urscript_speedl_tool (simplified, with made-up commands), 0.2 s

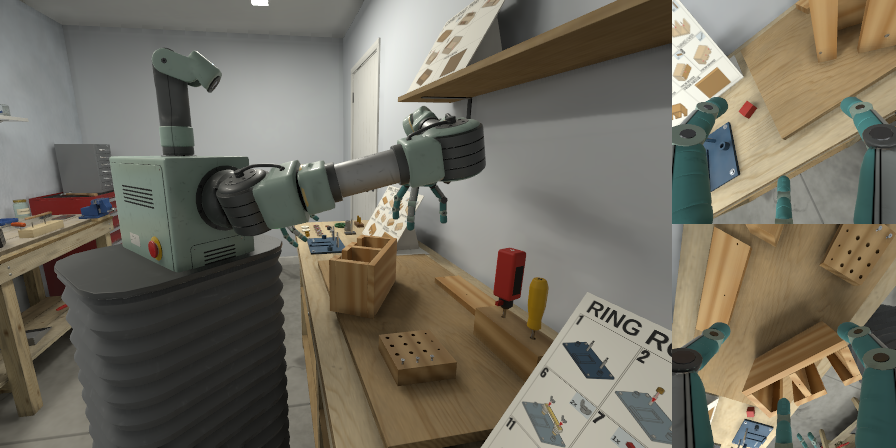R 211 182 842, -1 100 -1, -100 -1 -10, 131, tips 0 -74 147, 64 37 147, -64 37 147. L -121 315 1205, 78 62 3, 5 -2 -100, 138, tips 0 77 147, 66 -38 147, -66 -39 147. Base. Camera 462, 0 22 97, 100 1 0

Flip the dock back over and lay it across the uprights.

right: speedl(in_tool([-0.033, -0.152, 0.168, 0.03, 0.01, -0.05]), a=5)
right: rq_move(18)
right: set_thumb([0.000, 0.000, 0.000])
right: set_index([0.000, 0.000, 0.000])
right: set_middle([0.000, 0.000, 0.000])
left: speedl(in_tool([0.000, 0.000, 0.000, 0.00, 0.00, 0.00]), a=5)
left: rq_move(8)
left: set_thumb([0.000, 0.000, 0.000])
left: set_index([0.000, 0.000, 0.000])
left: set_middle([0.000, 0.000, 0.000])
set_base([0.000, 0.000, 0.00])
